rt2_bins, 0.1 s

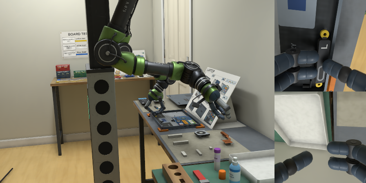R 346 -350 972, 52 -25 -82, 7 97 -25, 18, tips 0 -18 130, 12 17 131, -12 17 131. L 202 291 821, -8 0 -100, -100 -1 8, 5, tips 0 11 130, 12 -10 130, -12 -10 130. Base. Camera -182 -1409 1327, 16 97 -20, 98 -17 -4

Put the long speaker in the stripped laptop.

0 128 128 128 128 128 128 218 128 128 128 128 128 128 128 128 128 128 127 128 128 128 128 255 128 128 128 128 128 128 128 128 128 128 128 128
